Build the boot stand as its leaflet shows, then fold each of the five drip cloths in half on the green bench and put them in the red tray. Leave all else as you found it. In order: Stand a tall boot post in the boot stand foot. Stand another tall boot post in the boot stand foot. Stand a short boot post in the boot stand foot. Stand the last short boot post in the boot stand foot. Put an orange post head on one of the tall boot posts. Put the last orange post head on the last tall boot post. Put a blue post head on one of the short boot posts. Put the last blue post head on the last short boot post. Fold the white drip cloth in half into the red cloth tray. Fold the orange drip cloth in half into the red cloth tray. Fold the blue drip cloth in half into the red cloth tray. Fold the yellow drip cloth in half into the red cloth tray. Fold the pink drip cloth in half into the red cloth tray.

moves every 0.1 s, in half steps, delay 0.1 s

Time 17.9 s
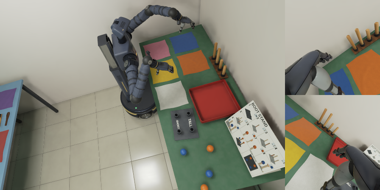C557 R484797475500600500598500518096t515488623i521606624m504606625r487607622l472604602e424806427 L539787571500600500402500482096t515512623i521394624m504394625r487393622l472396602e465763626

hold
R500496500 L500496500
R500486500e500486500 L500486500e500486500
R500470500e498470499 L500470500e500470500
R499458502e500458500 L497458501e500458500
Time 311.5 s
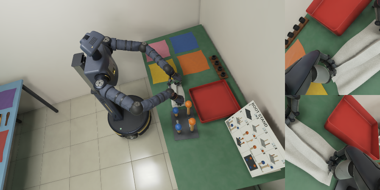C557 R502863437474597497596526511000t519547621i524558626m506549622r490543556l478541551e433778390 L503863487474597501403474503000t517452621i524436625m507441624r490457556l478458551e442798551

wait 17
R502500501e503494503 L500500500500502500500
R504500500500498500500 L502500501
R506502500501496498500 L506500500499504497500
R508502501501496498500 L506500500499506497500
R506502500 L504502500501506498500
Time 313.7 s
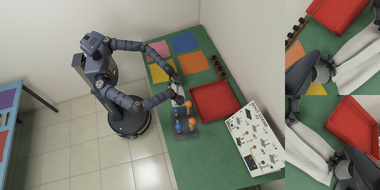C557 R503863437475597497596525512000t519547621i524558626m506549622r490543556l478541551e433777391 L503863487475597501403475505000t517452621i524436625m507441624r490457556l478458551e442798551

R506500502501498498500 L504502500501504498500
hold
hold
hold
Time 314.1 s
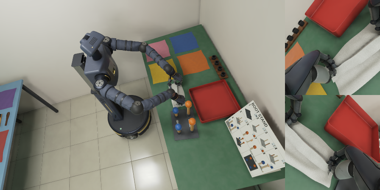C557 R504864438476597497596524514000t519547621i524558626m506549622r490543556l478541551e433778391 L504864487476597502403476508000t517452621i524436625m507441624r490457556l478458551e442798551

hold
Rt499513494i497487495m500497498l500500501 Lt501485492i498509497m499508496r500500501
R500500500499498497500t497493501i499502499m501512502r499500503l501499503 L500500500499502497500t499506501i499497500m499495500r500501502l500501501
R500500500500498496500t496469504i500515500m501527503r500497506l501498507 L500500500500502496500t498530504i500484501m499479501r500502505l500501504
R500500500501498496500t497464504i500521500m501532503r500498505l500499505 L499500502500502496500t499534504i501479501m500479501r500502509l501502505
R500500500501498496500t497464502i500520500m500525501r500499503l500499503 L500498500500502496500t499534502i501482500m500480501
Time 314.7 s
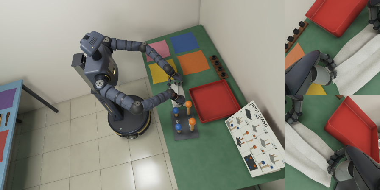C557 R504864438478598496596522515018t516532623i523566626m506566625r490541560l479540555e433778391 L504864487478598502403478509022t515466624i523428626m506430625r490459559l478459553e442798551

R499498502501500496500t499483500i500515500m500514500r500500502l500500502 L500498500500502496500m500489500l500501502
R497498501500500496500r500500502 L498498499500502496500r500500502l500500502
R500498500500498494500i500504500r500500502 L499500502500502496500
R500500500r500500502l500500501 L499500502500502496500
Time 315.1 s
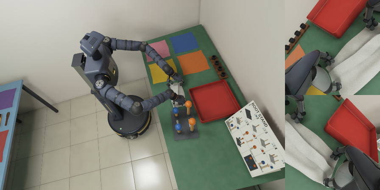C557 R504864438481598497597519516062t515508624i524585626m507585625r490541563l478540558e432778390 L504863487481598502402481510062t515491625i524415625m506415625r490460566l478460557e442798553

R500500500501498496500r500500502 L500500500500502496500l500500502
R500500500501498496500 L500500500500502496500
R500498500501500496500r500500501l501500501 L500500500500502496500
R500498500500500496500 L500498500500502496500e496508505
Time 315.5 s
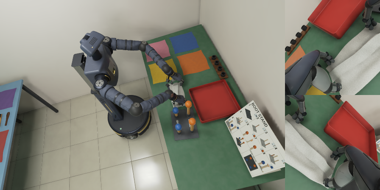C557 R504864438484599497597516517063t515508624i523585626m507586625r490541565l478540559e431778388 L505864487485599502402484512063t515492624i524414625m506414625r490460566l478460559e442798555

R500498500500498494500
L499500502499502497500
R497500501501500496500 L500500500500502496500l501501500
R500500500501500498500
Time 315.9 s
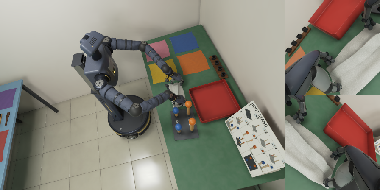C557 R504863438487599498598513518063t515508624i523585626m507586625r490541566l479540560e431778388 L505863487487599502402487513063t515492624i524414625m506414625r490460566l478460559e441800556

R500500500
hold
hold
R500500500501500498500 L499492502
R500500500500500496500 L499484504499500497500
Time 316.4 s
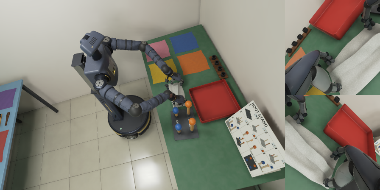C557 R504864438488599498598512518063t515508624i523585626m507586625r490541566l479540560e430778387 L505863487488599502402488513063t515492624i524414625m506414625r490460566l479461559e441800556

R502500501501500492500 L499474504
R502500501502500490500 L496466505499500497500
R502502501502500488500 L496460505500500496500
R502502501502500488500 L496458509500500496500
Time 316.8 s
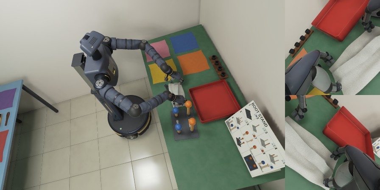C557 R505864438493600498598507518063t515508624i523585626m507586625r490541566l479540560e429779386 L504858488490599501401490513063t515492624i524414625m506414625r490460566l479461559e442798559

R502500501502500488500 L494460515500500496500
R506500500502500488500 L492464522
R514500503502500488500 L487470529499500497500
R522500504502500488500 L485476533
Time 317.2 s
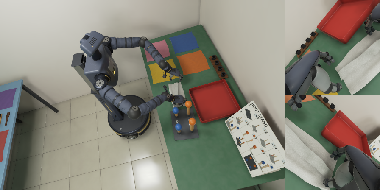C557 R506864438502600500598498518063t515508624i523585626m507586625r490541566l479540560e427781384 L503850491493600501401493513063t515492624i524414625m506414625r490460566l479461559e442794564

R529498507501500492500e510502512 L484480537501500498500
R534496506e516498519 L483482539
R532488506501500498500e518492520 L485482539
R526480505501500498500 L486480537499500497500
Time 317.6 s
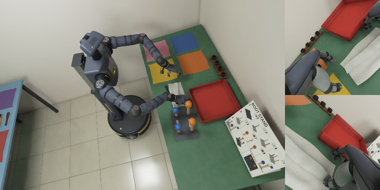C557 R511864439508600501598492518063t515508624i523585626m507586625r490541566l479540560e429782387 L500846497495600501401495513063t515492624i524414625m506414625r490460566l479461559e441792574

R514470503 L484480537
R504464501 L482480536
R490468498499498502500 L484480537500500500500
R479474499499496504500 L484480537501500498500
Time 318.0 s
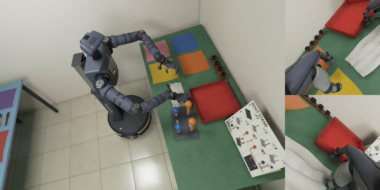C557 R516858440508600502598491518063t515508624i523585626m507586625r490541566l479540560e431779388 L497841506496600500401496513063t515492624i524414625m506414625r490460566l479461559e438790583

R469482497499494504500 L483482539
R465486495499492504500 L484482537
R463490495499492504500 L484480537500500500500
R465492497500492504500 L484480537499500497500
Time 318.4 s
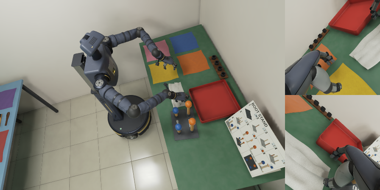C557 R510854439506600501597494522063t515508624i523585626m507586625r490541566l479540560e427776384 L493837514497600500401497513063t515492624i524414625m506414625r490460566l479461559e435788591

R465490497500492506500 L485480539
R465490497498492506500 L486482537
R467492496499494504500e485484484 L485482535501500498500
R471494498499494504500 L487484529
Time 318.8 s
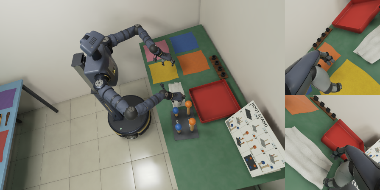C557 R502852438503600500596497528063t515508624i523585626m507586625r490541566l479540560e423774379 L490833522499600500401499513063t515492624i524414625m506414625r490460566l479461559e430786599

R477492498499494504500 L489488524
R484494498 L494492517
L496496509
hold
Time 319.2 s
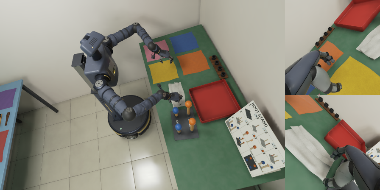C557 R497850438501600499595500531063t515508624i523585626m507586625r490541566l479540560e421772377 L488830528500600500401500513063t515492624i524414625m506414625r490460566l479461559e427785604

hold
hold
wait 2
L499500497
L496502494496500500500
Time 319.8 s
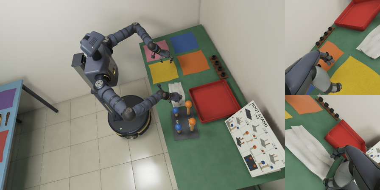C557 R497850438500600500595500531063t515508624i523585626m507586625r490541566l479540560e421772377 L488830528500600500401500513063t515492624i524414625m506414625r490460566l479461559e427785604

L492506486490498505500
L486508475481496510500e497504501
L479510464474496514500e497500501
L472510455468494518500e497502503
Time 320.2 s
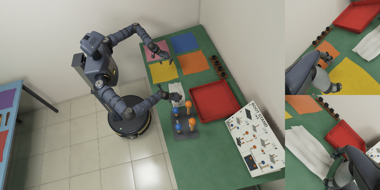C557 R497850438501600500595500531063t515508624i523585626m507586625r490541566l479540560e421772377 L485831523495599490401496512063t515492624i524414625m506414625r490460566l479461559e426785604

L467510447459490523500e497506503
L461504438453486529500e497506503
L457496432445482537500e497504501
L457488428441478544500e497504503
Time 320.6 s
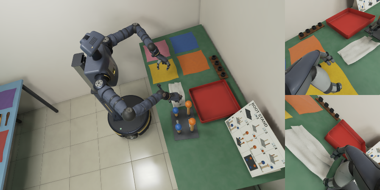C557 R497850438500600500595500531063t515508624i523585626m507586625r490541566l479540560e421772377 L477832510480589459402481507063t515492624i524414625m506414625r490460566l479461559e426786604

L458478429437474549500e494510504
L462466430432468556500e494510504
L469454435428462565500e494508504
L483444444428458573500e494508504
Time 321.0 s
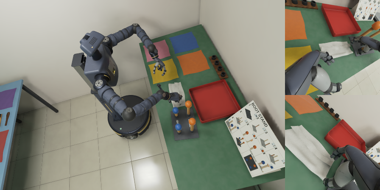C557 R497850438500600500595500531063t515508624i523585626m507586625r490541566l479540560e421772377 L468825493466548419415448504063t515492624i524414625m506414625r490460566l479461559e425788605

L499436457425454579500e495508502
L519434471425448585500e494508504
L539438487424444593500e495510502
L556444500424444600500e496516499
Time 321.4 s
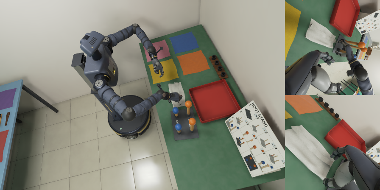C557 R497850438500600500595500531063t515508624i523585626m507586625r490541566l479540560e421772377 L471809484492482402455413520063t515492624i524414625m506414625r490460566l479461559e424789605

L570452513422442605500e500514496
L580460521419444606500e503514493
L579476528419446608500e510508485
L576494531419448608500e510510485
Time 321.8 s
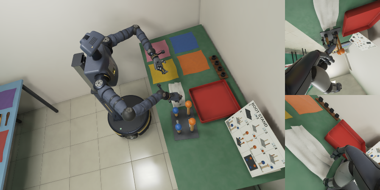C557 R497850438501600500595500531063t515508624i523585626m507586625r490541566l479540560e421771377 L489798489558451435506423564063t515492624i524414625m506414625r490460566l479461559e424791604

L566512534417450606500e512510481
L556530534419452602500e511510483
L541544533422450599500e515506478
L527556530426450594500e514504480
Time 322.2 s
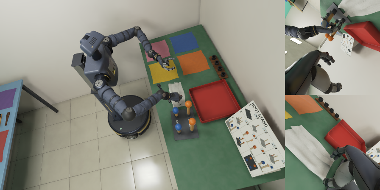C557 R497850438501600500595500531063t515508624i523585626m507586625r490541566l479540560e421771377 L504804498599492486512485598063t515492624i524414625m506414625r490460566l479461559e427793601

L514562526428448588500e512506481
L500568523434448584500e510510480
L487570518440448580500e509508482
L477568517446446574500e511504483
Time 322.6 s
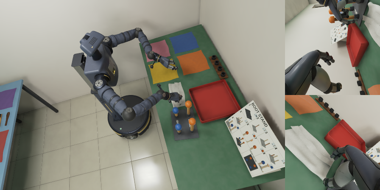C557 R497850438501600500595500531063t515508624i523585626m507586625r490541566l479540560e421771377 L506820504583555511468530590063t515492624i524414625m506414625r490460566l479461559e429794597

L468562511453446568500e511502483
L462556509460450562500e508504484
L459550506467452554500e508502486
L457544505473456548500e508502486
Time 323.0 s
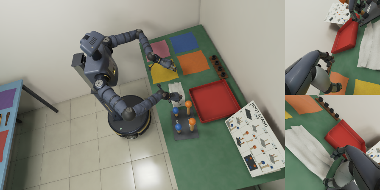C557 R497850438500600500595500531063t515508624i523585626m507586625r490541566l479540560e421771377 L497835507542590510424530557063t515492624i524414625m506414625r490460566l479461559e431795593

L460534504478460541500e507502488
L463528503484464537500e506502489
L467522503489470530500e506500489
L471516502491476524500e503502493
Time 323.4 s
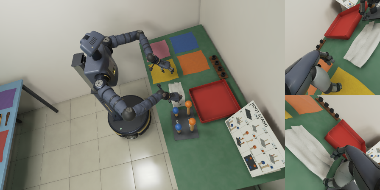C557 R497850438500600500595500531063t515508624i523585626m507586625r490541566l479540560e421772377 L487843507512599504405511529063t515492624i524414625m506414625r490460566l479461559e432796591

L478512502493482519500e502500494
L485508501496488511500
L494504500500494506500
hold
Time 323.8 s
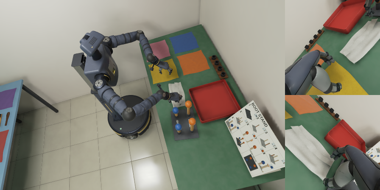C557 R497850438501600500595500531063t515508624i523585626m507586625r490541566l479540560e421771377 L483845508501600500401501517063t515492624i524414625m506414625r490460566l479461559e433796590

hold
hold
R497502501t500507500i500494500m500493500 L500502496t500494500i500508500m500507500
R496504500t500512500i500489500m500488500 L502504490t500488500i500513500m500512500
R494508500503502499500t500512500i500489500m500488500 L503508482499500497500m500512500
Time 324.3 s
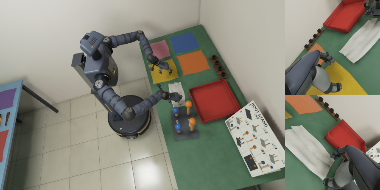C557 R497850438501600499595500531061t515509624i523584626m507585625r490541566l479540560e421771377 L483845507500600500401500517061t515491624i524416625m506415625r490460566l479461559e433797589

R492512499t500503500i500499500m500499500 L505512476499498497500t500497499i500501500m500501499
R488516498501502498500t501512498i500494499m500495499r500500498l500500498 L506514468t501488498i499505499m500505498r500500498l500499499
R488516498500504496500t500499500i500498500m500499500r500499500l500499500 L506516462501498498500t500501500i500500501m500501500r500499500l500500501
R488520498501504496500t501509499i500492499m500493499r500500499l500500499 L505520457500498496500t501491499i499506499m500507499r500500499l500500499
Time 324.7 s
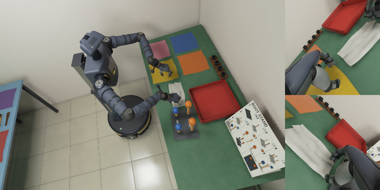C557 R495853438501600501595498530041t515519624i523576626m507576625r490541565l479540559e420773376 L484848502501600500401501516041t515481624i524425625m506424625r490460566l479461559e435799584

R490524498501504498500t500498501i500499500m500499500r500500501l500500501 L507522453500496496500t500502501i500500501m500501501r500500501l500500501e513512456
R492526499501504498500r500500501 L508522452t500493499i500504499m500502499r500500499l500500499
R494526500i500502500 L509522452499498497500t499503501i501499501m500498501r500500501l500500501
R494528500 L507528458499498497500
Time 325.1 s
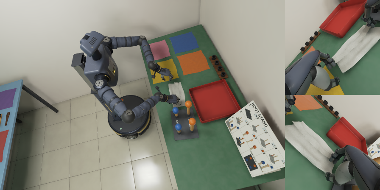C557 R493858437504600501596496527033t515523624i523571625m507571625r490540565l479539559e419777375 L486852492503600500401503514032t516476624i523429625m506429625r490460566l479461559e437801574

R497526501501500498500t500499500i500501500 L505534463500498496500
R500526500 L505540476t500502500i500499500
R500522500 L505540487
R500518500 L501536496500498500500
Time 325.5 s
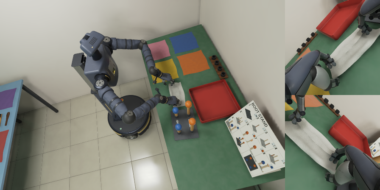C557 R492863437504600501596495527035t515522625i523572625m507572625r490540566l479539560e419780376 L487858485505600500401505513035t515478625i524428626m506428625r490460566l478461560e438806566

R500514500 L500530500e498508495
R500512500 L500524500
R500508500 L502516501
L500508500
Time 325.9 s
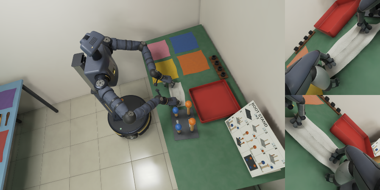C557 R492867437504600501596495527036t515521625i523572625m507572625r490540566l479539560e419782376 L488866484505600500401505512036t515479624i524428626m506428625r490460566l478461560e437808564

hold
L500502500
hold
Rt500505500i500497500m500497500 Lt500496500i500505500m500504500
R502504501499500502500i500496500m500496500 L503502499499500502500t500495500i500506500m500505500
R506504502499500504500t500506500i500496500 L504502500500500504500i500506500m500505500
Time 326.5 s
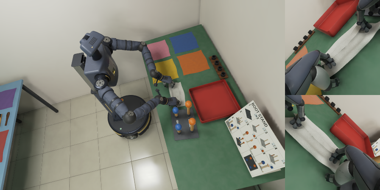C557 R492867437504600501596495527035t515521625i523572625m507572625r490540566l479539560e419782377 L487867484505600500401505512035t515478624i524428626m506428625r490460566l478461560e436809564

R507504503499500504500t500506499i500496500m500496500 L509502499500500504500t501495500i500506500m500505500
R507504503499500504500t500506499i500496500m500496500 L509500499500500504500t500496500i500506500m500505500
R506504500t500506499i500496500m500496500 L506500500t500496500i500506500m500505500
R504502500t500504500i500496500m500496500 Lt500496500i500506500m500505500
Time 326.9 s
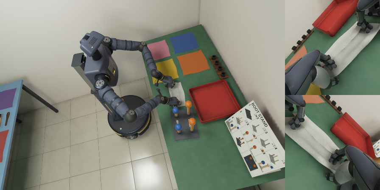C557 R493867438502600501596498527028t515524625i523567625m507567625r490540566l479539560e421782378 L488867484502600500401502512023t515473624i524436626m506434625r490460566l478461560e437808564

R502502501t500503501i500496501m500497501 L504502500t500496500i500507499m500505500
R504502501t500503500i500496500m500496500 L506502500t500496500i500507499m500505500
R504504501t500504500i500495500m500496500 Lt500495500i500507500m500505500
R504504501t500505500i500494500m500495500 L504500500t500494500m500505500
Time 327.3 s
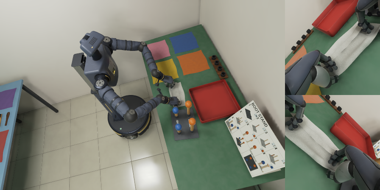C557 R494867438502600501596498527016t515530625i523562626m507562625r490540566l479539560e422782379 L489867484501600500401501512012t515469625i524443625m506441625r490460566l478461560e437808563

R504504501 L504502500t500494500i499506500m500505500
R504504501t500505500i500494500m500496500 L504502500t500494500i499507499m500506500
Rt500506499i500493499m500495500 Lt499493500m500506500
Rt500506499i500493499m500495500 Lt499492499m500506499
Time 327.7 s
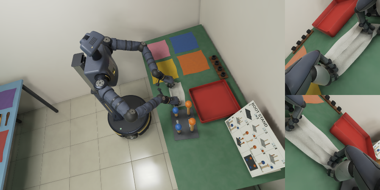C557 R495867438502600501596498527008t515534625i524556626m507557625r490540566l479539560e422782379 L490867484501600500401501512003t516465625i524450626m506445626r490460566l478461560e437808563

Rt500506500i500493499m500495500 Lt499491499m500507499
Rt500502500i500494499m500495500 L502504501t500484495i499504499m499506497r500500499l500500499
Rt500502499i499494498m500494499 Lt502474489i497509496m499509494r500500497l501500497
Rt500506498i499497499m500498499 Lt503466483i495514493m498513491
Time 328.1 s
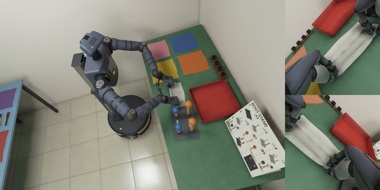C557 R495867438502600501596498527002t515535626i525552626m507553626r490540566l479539560e422782379 L490867484501600500401501512000t515463626i523453624m506451626r490460566l478461560e437808563

Rt501518495i497493498m499495497r500500499l500500499 Lr500500497
Rt503529489i496489495m498491494r500500497l500500497 Lt503471485m498511493r500500497l501499497
Rt504536484i495484493m498486492l501500497 L502500501m498511494r500500497
Rr500500497 Lt503472486r500500497
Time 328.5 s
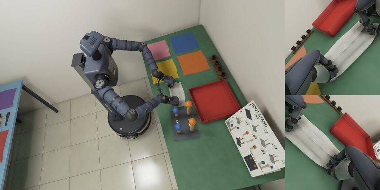C557 R495867438501600501596498527000t515536625i524548625m506550625r490540565l478539558e422781379 L490867484501600500401501512000t515456624i524452625m506453623r490460563l479461556e437808563

Rr500500497l501501498 Lr500500497l500500498
Rm499489493l500500498 L503500499l500500498
R501506496i498485493r500500497l500500498 Lr500499497l500500498
Rr500500497l500500498 Ll500499498
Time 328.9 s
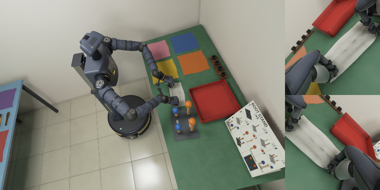C557 R495867438501600501596499527000t514537625i521549625m506548624r490540561l479540555e422781379 L491867484502600500401502512000t515457624i524452625m506454624r491460559l479460553e437808563

Rl500501498
Ri496486493r500501497l500501498 Lr499499499
Rl500501498 Lt503476488i496511495m499507495
R500504500 L500496500t501495497i500496500m501492501r500500503l501501502
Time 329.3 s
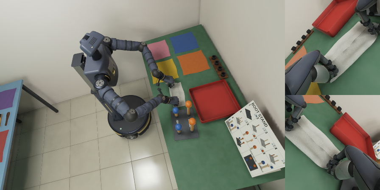C557 R495867438501600500596499527000t515537625i523548625m508549624r490540558l479541553e422781379 L491867484502600500401502512000t515457624i524452625m506454624r490459557l479459551e437808563

R502502501r499501499l500501499 L500492500501500498500t499518501i501480501m500477502r500499505l501501506
R503500499l500501499 L502490501t499524501i500477501m500475503r500501507l500501505
R503498499r500502499 L500490500499500497500m499482501
R502494501 L498488499t500514500i499487500m499488500r500500502l500500502
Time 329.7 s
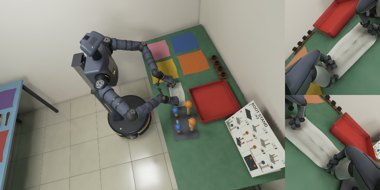C557 R495867438501600500596499527000t515538625i523549625m508549624r490541556l478542551e422781379 L491865484503600500401503512026t515473625i525433626m508432626r490459563l479460557e437807563

R502492501r500502499e502492501 L497488501i499493499m499494499r500500502l500500502
R502490501e502490501 L497488501501498498500r500500502
R502490501e502492501 L496490499
R500490500e502494501 L493492495t500501500l500500501
